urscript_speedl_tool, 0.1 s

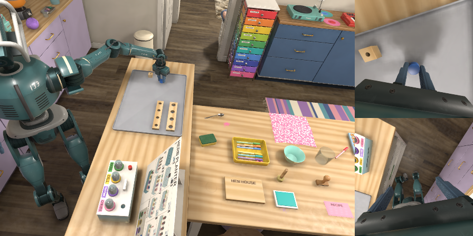R -593 706 450, 0 100 0, -84 0 -54, 110. L -34 1049 1351, 7 99 8, 83 -1 -56, 28. Base. Camera 1084, 5 72 69, 100 -7 0

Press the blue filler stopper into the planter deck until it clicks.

speedl(in_tool([0.000, 0.000, 0.000, 0.00, 0.00, 0.00]), a=5) # right
rq_move(0) # right
speedl(in_tool([-0.136, 0.074, -0.056, -0.03, 0.02, 0.25]), a=5) # left
rq_move(208) # left
set_base([0.000, 0.000, 0.00])
